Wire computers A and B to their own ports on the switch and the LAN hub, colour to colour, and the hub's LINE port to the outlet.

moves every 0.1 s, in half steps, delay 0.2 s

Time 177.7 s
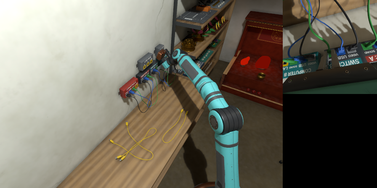C544 R522697529441569542441500419011

hold
R489502506
R496500501
R503498498501500502500
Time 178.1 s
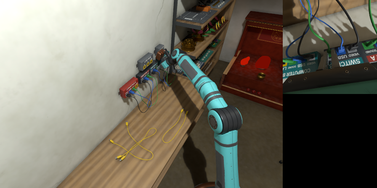C544 R521697529442569542441499420011

R505496496
hold
hold
R499496496502498499500
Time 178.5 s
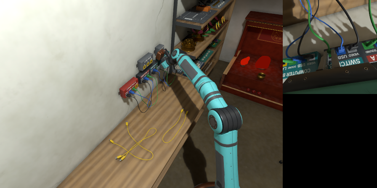C544 R521697529441569542441499419011

hold
hold
hold
R502496496500500500513
hold
